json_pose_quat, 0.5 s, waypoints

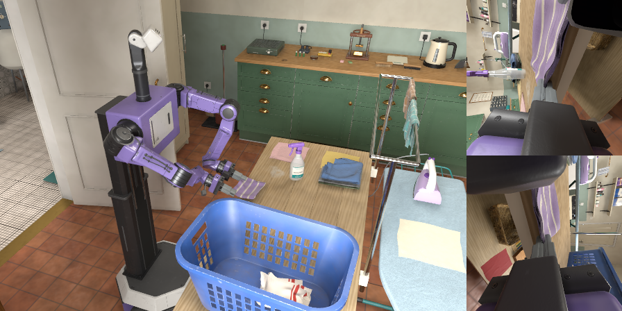R 420 131 812, 93 4 -36, 36 2 93, 4. L 432 266 811, 93 4 -37, -36 -1 -93, 5. Base. Camera 962 -1373 2032, -29 80 -53, 94 34 -1
{"right": {"position": [0.420, 0.131, 0.812], "rotation": [0.391, 0.568, 0.598, 0.408], "gripper": 0.004}, "left": {"position": [0.432, 0.266, 0.811], "rotation": [0.408, -0.597, 0.571, -0.388], "gripper": 0.005}, "base": [0.000, 0.000, 0.000]}

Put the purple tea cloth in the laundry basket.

{"right": {"position": [0.452, 0.132, 0.872], "rotation": [0.310, 0.617, 0.648, 0.321], "gripper": 0.003}, "left": {"position": [0.454, 0.264, 0.876], "rotation": [0.323, -0.647, 0.618, -0.308], "gripper": 0.003}}
